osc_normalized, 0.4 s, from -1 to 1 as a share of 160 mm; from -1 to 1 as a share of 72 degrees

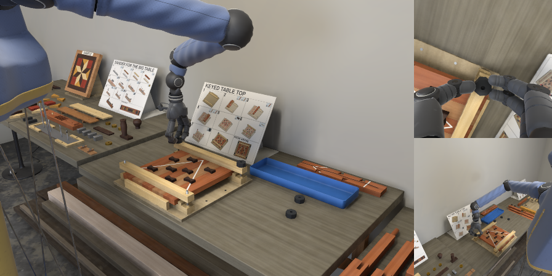R 658 -354 87, 0 1 -100, 100 -10 0, 24, tips 0 -25 158, 15 19 160, -15 23 161. Base. Camera -776 -992 724, 88 31 -37, 32 -95 -2

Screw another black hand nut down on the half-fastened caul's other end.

[0.003, 0.000, 0.000, 0.001, 0.001, -0.033, 0.87, 0.000, -0.105, 0.046, 0.000, 0.100, 0.051, 0.000, 0.119, 0.059, 0.000, 0.000, 0.000]
